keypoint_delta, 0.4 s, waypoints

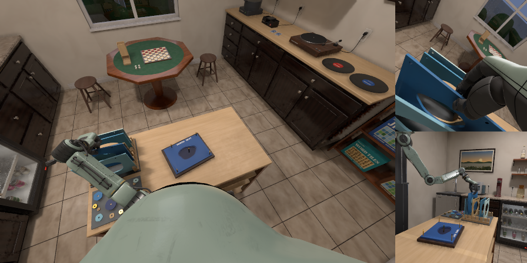R -545 702 390, -3 100 7, -36 -8 93, 0, tips 21 46 148, 29 65 149, 7 64 150, -14 50 71. Base. Camera 972, 0 81 59, 100 0 0

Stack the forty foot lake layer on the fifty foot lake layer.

R569471530503500494503501494t503537481i498482491m498482489r500501497 B500500500
